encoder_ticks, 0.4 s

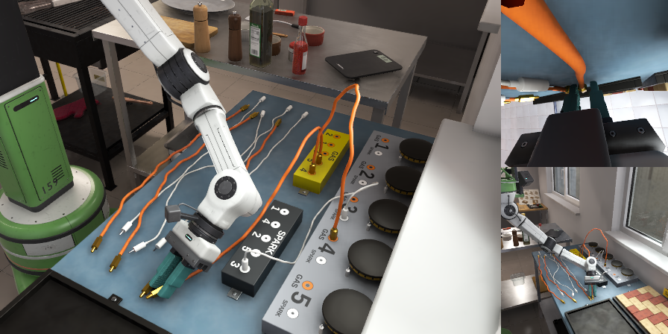R joints -16 39 76 50 -100 -63 -81, 754 -333 18, -27 -74 -61, 94 -35 0, 20. Torso joints 591. Base. Camera 1152 -726 721, -37 70 -61, 88 48 1
1867,2492,2916,2611,913,1331,1131,20,591,0,0,2048

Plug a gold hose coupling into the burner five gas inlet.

1867,2492,2916,2611,913,1331,1132,0,591,0,0,2048
